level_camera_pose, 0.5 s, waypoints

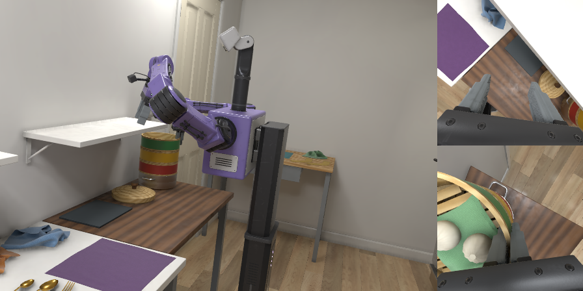R -175 411 2209, -6 99 16, 94 0 35, 9. L -271 208 1516, -30 95 4, -30 -13 94, 64. Base. Camera 1457, 2 18 98, 99 -11 0
R456603802494599516594500535009 L432552629470595504470487594064 B500500500

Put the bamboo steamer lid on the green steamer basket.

R456603802493599516594501535022 L433552629470595503470487594064
